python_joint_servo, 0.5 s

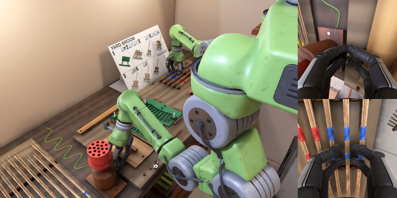R joints 27 48 23 21 37 -112 10, 621 -469 40, 0 0 -100, 100 1 0, 12, tips 18 -15 147, 18 13 146, -18 13 146, -18 -13 146. L joints -13 -34 79 61 98 143 -139, 422 225 35, -2 42 -91, 4 -91 -42, 0, tips 18 7 147, 18 -8 147, -18 -8 147, -18 8 147. Torso joints 664. Base. Camera -34 554 748, 52 -61 -60, -77 -64 -2
right.servo_j([0.466, 0.842, 0.396, 0.375, 0.641, -1.960, 0.168])
right.gripper.move(0.012)
right.move_thumb(0.018, -0.015, 0.147)
right.move_index(0.018, 0.013, 0.146)
right.move_middle(-0.018, 0.013, 0.146)
right.move_ring(-0.018, -0.013, 0.146)
left.servo_j([-0.220, -0.595, 1.377, 1.062, 1.713, 2.495, -2.428])
left.gripper.move(0.000)
left.move_thumb(0.018, 0.007, 0.147)
left.move_index(0.018, -0.008, 0.147)
left.move_middle(-0.018, -0.008, 0.147)
left.move_ring(-0.018, 0.008, 0.147)
torso.move(0.664)
base.move(0.000, 0.000, 0.000)

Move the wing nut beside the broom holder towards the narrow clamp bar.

right.servo_j([0.465, 0.845, 0.389, 0.373, 0.640, -1.956, 0.166])
right.gripper.move(0.015)
right.move_index(0.018, 0.016, 0.147)
right.move_middle(-0.018, 0.016, 0.147)
right.move_ring(-0.018, -0.016, 0.147)
left.servo_j([-0.233, -0.634, 1.510, 1.007, 1.633, 2.585, -2.507])
left.move_thumb(0.018, -0.005, 0.140)
left.move_index(0.018, 0.011, 0.137)
left.move_middle(-0.018, 0.012, 0.137)
left.move_ring(-0.018, -0.012, 0.137)
